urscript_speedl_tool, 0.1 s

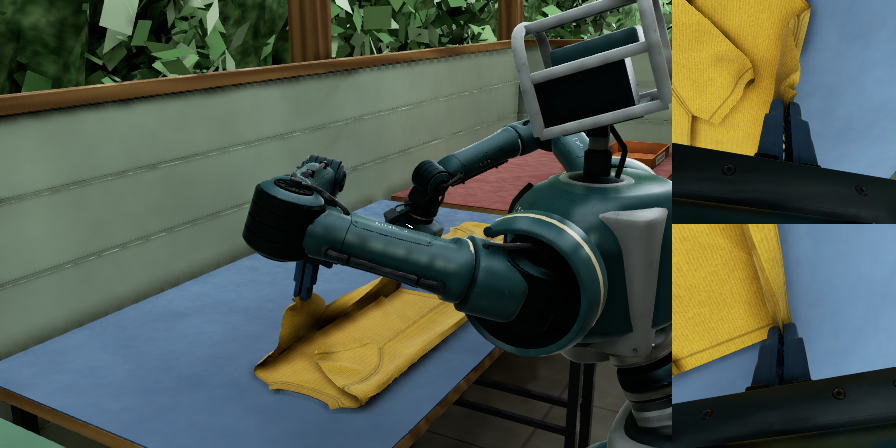R 122 513 1480, -29 94 18, -78 -34 52, 3. L -65 450 1182, -18 97 13, -82 -22 53, 4. Base. Camera 1354, -1 27 96, 100 2 0

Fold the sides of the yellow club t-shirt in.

speedl(in_tool([-0.001, -0.042, -0.011, -0.28, -0.01, -0.01]), a=5) # right
rq_move(252) # right
speedl(in_tool([0.005, -0.117, -0.005, -0.15, 0.02, -0.01]), a=5) # left
rq_move(253) # left
set_base([0.000, 0.000, 0.00])
